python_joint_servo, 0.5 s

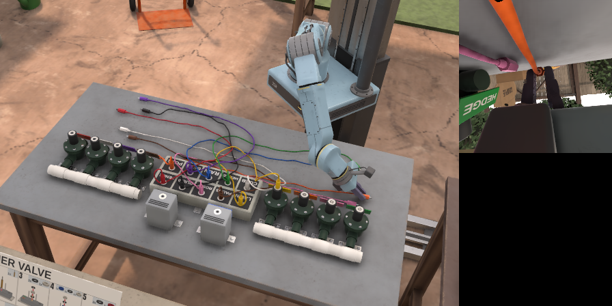R joints -41 61 25 85 33 42 50, 297 593 25, -49 53 -69, -72 -70 -3, 13. Torso joints 521. Base. Camera 1264 1303 1268, -39 -60 -69, -85 52 3
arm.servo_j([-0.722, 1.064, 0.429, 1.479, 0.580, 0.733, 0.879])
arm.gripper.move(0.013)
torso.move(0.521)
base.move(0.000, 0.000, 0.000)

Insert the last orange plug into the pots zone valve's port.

arm.servo_j([-0.831, 0.869, 0.248, 1.436, 0.315, 0.898, 0.958])
arm.gripper.move(0.000)
